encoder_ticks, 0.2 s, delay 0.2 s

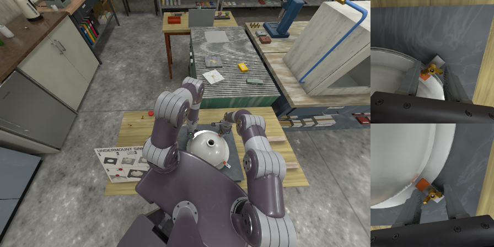R joints -28 76 15 56 0 33 73, 494 40 76, 0 0 -100, 71 71 0, 43. L joints 8 42 56 82 -25 0 -48, 354 228 76, 1 0 -100, 91 42 0, 43. Torso joints 921. Base. Head 34 60. Camera -2 39 943, 41 28 -87, 56 -83 0
1730,2912,2217,2687,2045,2423,2880,43,2135,2521,2684,2986,1765,2044,1503,43,921,0,0,2048,2439,2734

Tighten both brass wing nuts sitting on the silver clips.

1732,2905,2222,2691,2053,2424,2355,43,2133,2504,2701,2979,2019,2051,1765,43,919,0,0,2048,2438,2733
